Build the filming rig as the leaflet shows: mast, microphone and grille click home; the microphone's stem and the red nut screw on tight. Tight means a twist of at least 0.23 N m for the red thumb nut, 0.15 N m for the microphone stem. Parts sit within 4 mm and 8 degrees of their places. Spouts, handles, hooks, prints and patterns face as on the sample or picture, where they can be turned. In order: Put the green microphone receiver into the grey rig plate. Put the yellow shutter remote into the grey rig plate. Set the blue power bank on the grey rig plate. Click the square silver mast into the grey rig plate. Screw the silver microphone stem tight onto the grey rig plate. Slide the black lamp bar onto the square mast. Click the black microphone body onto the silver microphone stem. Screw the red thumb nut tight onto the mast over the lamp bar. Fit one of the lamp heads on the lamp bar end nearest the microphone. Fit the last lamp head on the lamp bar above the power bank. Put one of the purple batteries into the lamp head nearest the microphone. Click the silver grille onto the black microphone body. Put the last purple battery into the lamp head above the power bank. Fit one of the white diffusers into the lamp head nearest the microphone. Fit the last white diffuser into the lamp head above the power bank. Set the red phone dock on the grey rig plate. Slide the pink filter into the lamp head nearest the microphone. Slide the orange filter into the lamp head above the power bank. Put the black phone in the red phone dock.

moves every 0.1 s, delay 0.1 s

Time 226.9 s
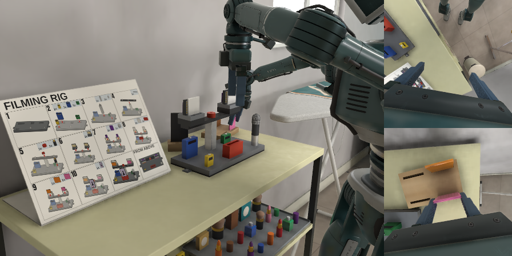C516 R549615674476596513550501586058e627539637 L531553500500600500506500400110e557509430

R500458498e512502498
R499451497500502500500
R499447495500503500500
R499446491500503500500
R499447488499503500500
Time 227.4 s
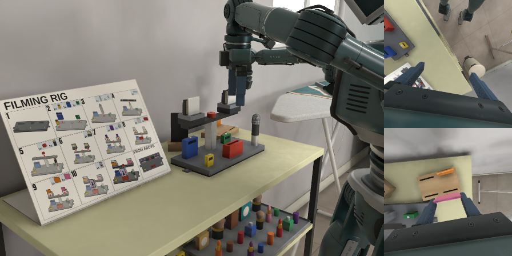C516 R550590672477596515554500584058e632538636 L531553500500600500506500400110e557509430

R499448483499503500500e498501501
R498450478500503500500e497502500
R497454472500503500500e494501501
R497458467500503500500
R497464461500503500500
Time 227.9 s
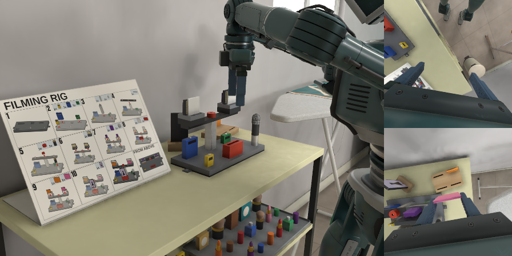C516 R549565660477596516558500581058e631538636 L531553500500600500506500400110e557509430

R497470455499503499500
R497477451499503499500
R497485448
R497500449499502500500
R497516453499503500500
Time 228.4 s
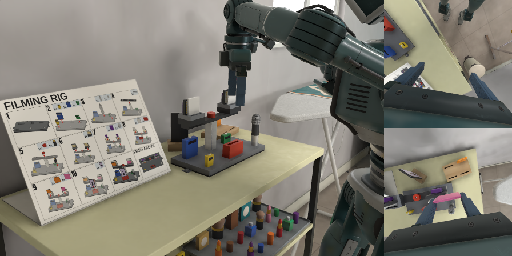C516 R549554637478596518562500578058e626538637 L531553500500600500506500400110e557509430

R498533465499503500500e503503501
R500542479
R501538490500501500500
R501528496
R500515499
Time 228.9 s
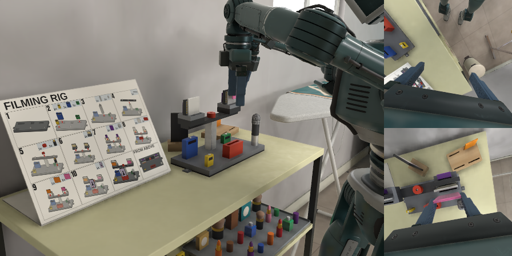C516 R548572624479596519565499576058e629538637 L531553500500600500506500400110e557509430

R500505500499500500500
hold
hold
R497501502
R495502504
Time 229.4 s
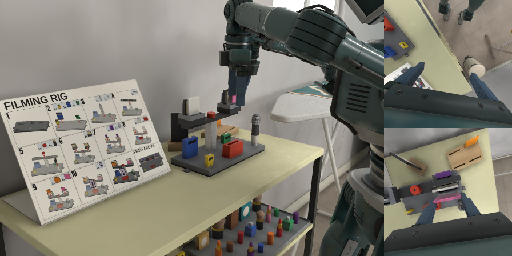C516 R548573625479596518565500576058e629538636 L531553500500600500506500400110e557509430

R494502506
R494502505
R496506503
R499511501
R501513501
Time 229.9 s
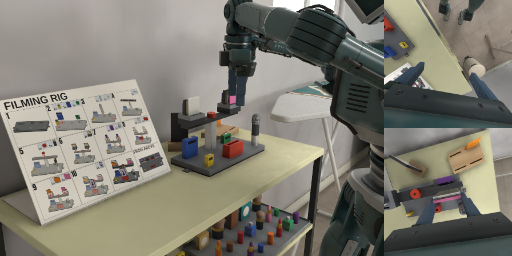C516 R546576627479596518565500576058e628538637 L531553500500600500506500400110e557509430

R501512500
R500508499
hold
hold
hold
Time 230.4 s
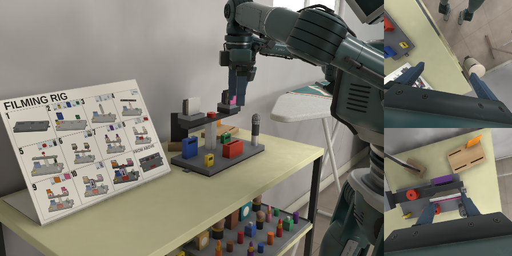C516 R546579627479596518565500576058e629537637 L531553500500600500506500400110e557509430

hold
hold
R500501500500500500510
hold
hold
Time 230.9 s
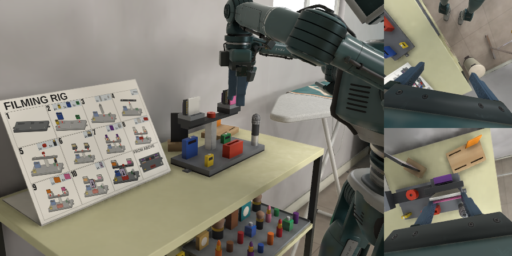C516 R546579627479596519565499576068e629537637 L531553500500600500506500400110e557509430

R500500500
R500497500
R499489500
R499479501
R498469503499499500500
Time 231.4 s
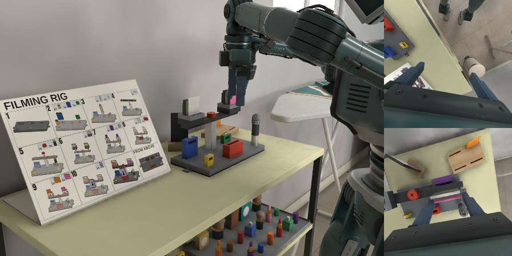C516 R546575627479596519565500576068e628538637 L531553500500600500506500400110e557509430

R498467511
R495476527500498500500
R494490541500498500507
R493504548500497500500e499503501
R493512550501497500500
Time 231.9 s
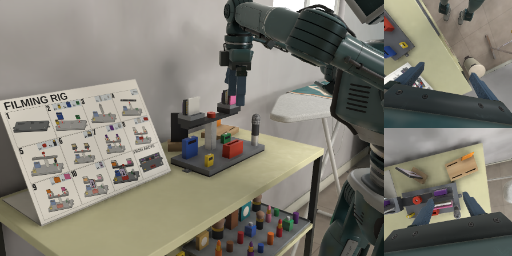C516 R543566642479596516563501578075e626538637 L531553500500600500506500400110e557509430

R492518549501496500500
R493521549501496500500
R494525547500497500500
R494528545501497501500
R494533541501496501500
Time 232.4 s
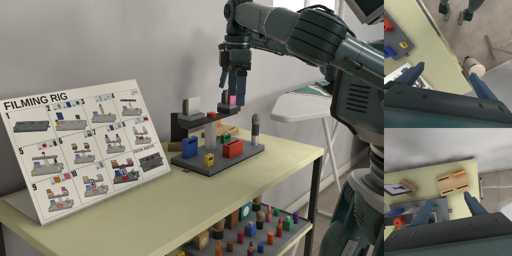C516 R539577666478596514557501582075e622538637 L531553500500600500506500400110e557509430

R495537537501496500500
R495543530501496500500
R496546524501497501500
R497548517500497501500
R499545511
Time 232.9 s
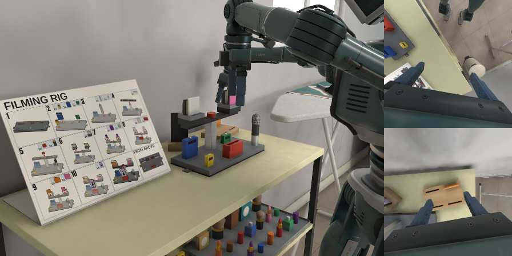C516 R536599681476596513552502586075e615539637 L531553500500600500506500400110e557509430

R499535506501499500500
R500523502501499500500
R500511500
hold
hold
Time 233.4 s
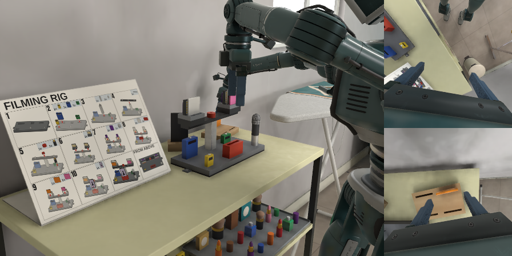C516 R536610682476596513550501586075e612540637 L531553500500600500506500400110e557509430

hold
hold
hold
hold
hold
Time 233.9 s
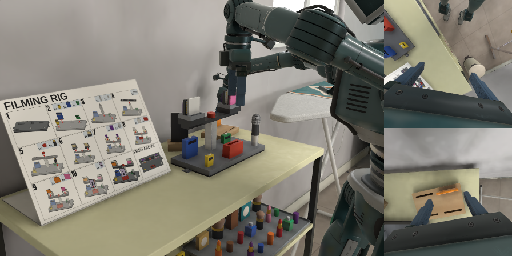C516 R536610682476596513551501586075e612540637 L531553500500600500506500400110e557509430

hold
hold
hold
hold
hold
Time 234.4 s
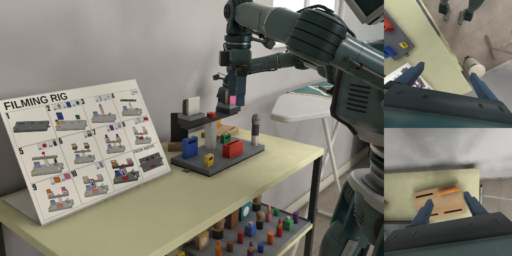C516 R536610682476596513551501586075e612540637 L531553500500600500506500400110e557509430

hold
hold
hold
hold
R498509501
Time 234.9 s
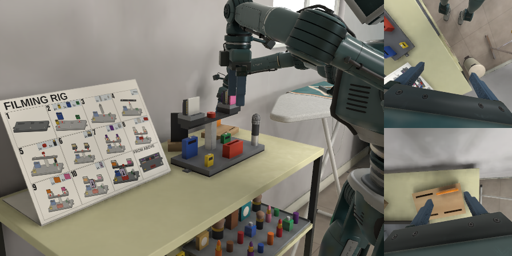C516 R536610682476596513551501586075e612540637 L531553500500600500506500400110e557509430

R495519502
R494523503
R495521503
R497513502
hold
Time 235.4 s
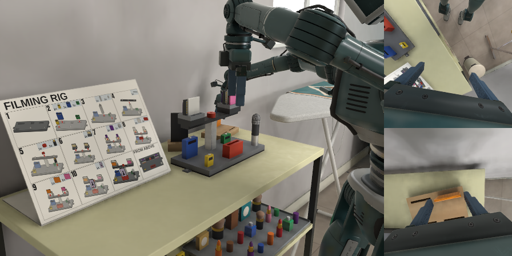C516 R533619683476596512550502586075e606543636 L531553500500600500506500400110e557509430

hold
R501499500500500500481
hold
R500500500
hold
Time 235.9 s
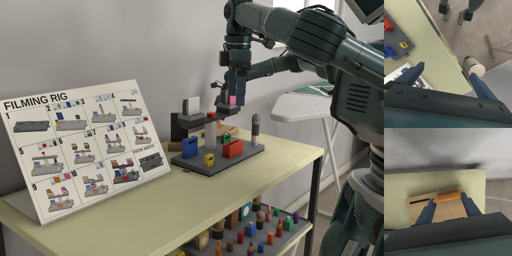C516 R534619683476596512550502586058e606543636 L531553500500600500506500400110e557509430

R500499500
R500491500
R499482499
R495475492
R490472482500501500500
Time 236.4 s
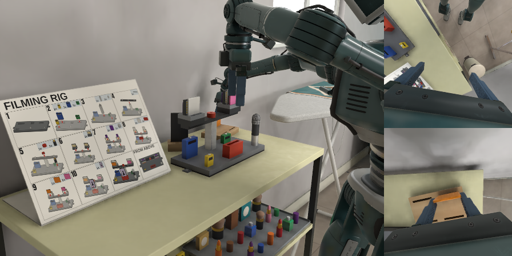C516 R533613682476596513550501586058e608542636 L531553500500600500506500400110e557509430

R485471471
R481471462500502500500
R479472458500502500500
R478472458500503500500
R478472458
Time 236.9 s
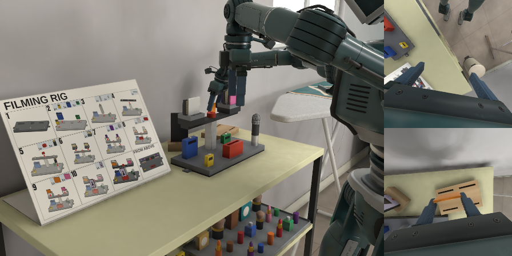C516 R524598663476596514554501584058e610540637 L531553500500600500506500400110e557509430

R479472458499502500500
R481472457499502500500
R482471456500503500500
R484471455e481496496 Le500500500
R486471455499501500500
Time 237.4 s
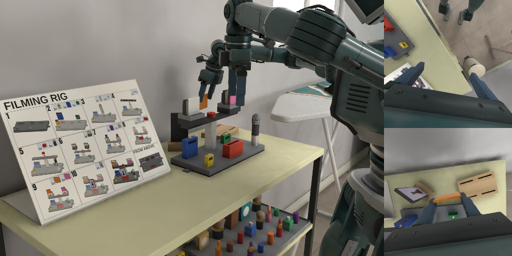C516 R515582641477596516557500582058e602540635 L531553500500600500506500400110e557509430

R488471456499501500500
R490472455
R492471454499499501500
R494471453499498502500
R497471452498498502500
